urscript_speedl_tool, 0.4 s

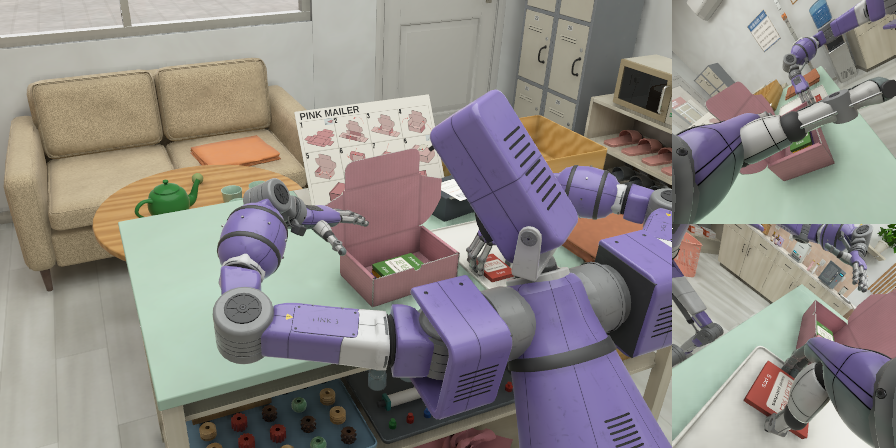R 372 841 1311, -1 100 0, -91 -1 -41, 66, tips 15 6 125, 21 87 126, 4 87 125, -13 86 122. L -16 716 1176, 17 97 15, -73 22 -64, 96, tips 122 -2 32, 27 -142 99, 4 -151 104, -17 -143 100. Base. Camera 1679, 0 48 88, 100 1 0

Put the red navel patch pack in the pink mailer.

speedl(in_tool([0.000, 0.001, -0.023, 0.00, 0.00, 0.00]), a=5) # right
rq_move(126) # right
set_thumb([0.001, 0.014, -0.002]) # right
set_index([0.000, -0.010, 0.000]) # right
set_middle([0.000, -0.007, 0.000]) # right
set_ring([0.000, 0.000, 0.000]) # right
speedl(in_tool([0.000, 0.000, 0.000, 0.00, 0.00, 0.00]), a=5) # left
rq_move(0) # left
set_thumb([0.000, 0.000, 0.000]) # left
set_index([0.000, 0.000, 0.000]) # left
set_middle([0.000, 0.000, 0.000]) # left
set_ring([0.000, 0.000, 0.000]) # left
set_base([0.000, 0.000, 0.000])
